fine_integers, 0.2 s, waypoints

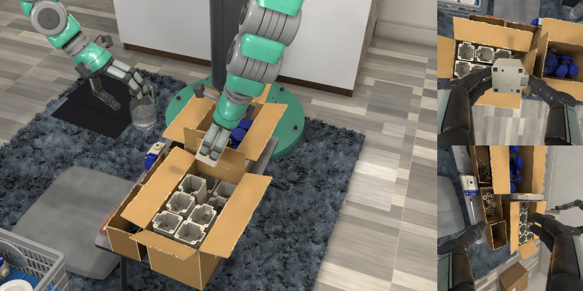R 622 -134 562, 0 60 -80, 14 79 59, 75, tips 0 -50 146, 12 42 147, -12 42 147. L 708 93 543, -7 -33 -94, -99 12 4, 53, tips 0 35 145, 12 -35 147, -12 -35 146. Camera 1454 277 1236, -72 -17 -68, -21 98 -2
62217,-13385,56213,-2097,-29307,-9749,7477,0,-4962,14586,1151,4225,14681,-1151,4225,14681,70758,9350,54276,18943,-21222,2904,5299,0,3534,14510,1152,-3477,14650,-1151,-3473,14649

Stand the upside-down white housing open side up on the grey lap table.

61391,-12118,57078,-2767,-28337,-11841,6634,0,-4511,14536,1151,3931,14680,-1152,3931,14680,69893,9000,56200,18348,-19629,4067,3803,0,2159,14223,1152,-2402,14464,-1152,-2397,14463
